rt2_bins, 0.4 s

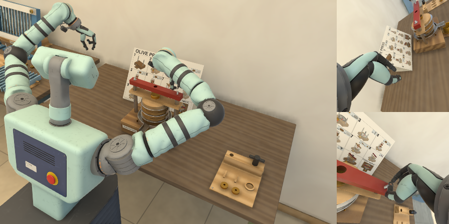R 549 -201 1070, 0 1 -100, 94 -34 0, 5, tips 14 26 91, 15 49 92, 5 37 56. L 579 303 1119, -1 0 -100, -65 76 1, 6, tips 13 -26 104, 13 -53 105, 6 -36 62. Base. Camera -354 -600 1720, 71 34 -62, 47 -88 5

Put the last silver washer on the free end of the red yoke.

0 128 127 127 128 128 128 251 128 128 128 128 128 128 128 128 128 128 128 128 128 128 128 233 128 128 128 128 128 128 128 128 128 128 128 128
